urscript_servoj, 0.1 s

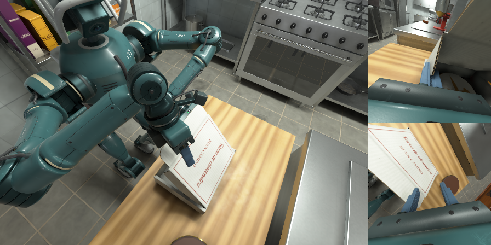R joints 110 37 -74 95 -92 103 -10, 507 -163 1065, 40 1 -92, 84 -39 37, 52. L joints 105 17 -118 122 -165 95 119, 512 36 921, 98 0 -19, 0 -100 0, 2. Torso joints 254. Base. Camera 589 -324 1458, -27 51 -82, 85 53 5
servoj([1.9152, 0.6443, -1.2972, 1.6577, -1.6010, 1.8028, -0.1658]) # right
rq_move(134) # right
servoj([1.8344, 0.2918, -2.0583, 2.1370, -2.8718, 1.6618, 2.0829]) # left
rq_move(250) # left
set_torso([0.254])
set_base([0.000, 0.000, 0.0000])

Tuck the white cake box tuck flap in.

servoj([1.9825, 0.5100, -1.3744, 1.5786, -1.5400, 1.7764, -0.2821]) # right
servoj([1.8361, 0.2931, -2.0557, 2.1333, -2.8640, 1.6537, 2.0777]) # left
rq_move(248) # left
set_base([0.000, 0.000, -0.0001])
